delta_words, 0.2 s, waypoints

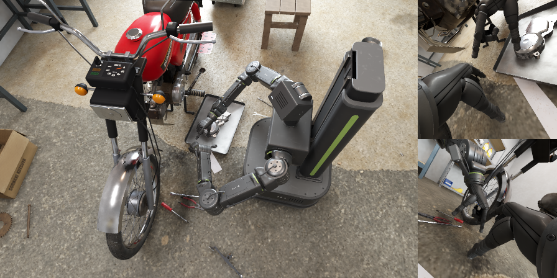R -140 1352 744, -33 76 -56, -60 -63 -49, 59, tips 18 -9 104, 13 89 104, 5 37 63, -8 35 59, -19 34 53. L -167 1382 663, 0 100 0, 59 0 -81, 61, tips 13 10 103, 13 -89 104, 5 -36 62, -9 -33 56, -18 -33 50. Base. Camera 1551, -7 88 47, 100 7 0

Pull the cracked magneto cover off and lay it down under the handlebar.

R right 0 tipaway 0 open 1t495500500i500500500m500500499r500500497l501500498 L right 0 tipaway 0 open 1t500499500i500501500m500500500r500500500l500500500 B500500500
